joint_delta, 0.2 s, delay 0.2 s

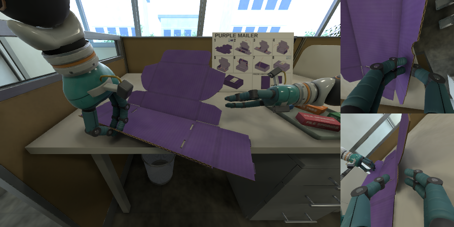R joints 34 53 -16 87 130 -58 40, 515 -193 70, 26 94 -23, 74 -34 -58, 31, tips 0 -25 146, 12 24 147, -12 24 147. L joints 115 61 -111 130 59 -56 81, 422 127 50, 28 -9 -96, -87 40 -29, 0, tips 0 26 144, 12 12 139, -12 12 140. Torso joints 420. Base. Head 0 32. Camera 190 0 224, 85 0 -53, 0 -100 0

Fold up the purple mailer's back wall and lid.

R557510459426554463686500t500500500i500500500m500500500 L532451495395709504357500t500482494i500508496m500509494
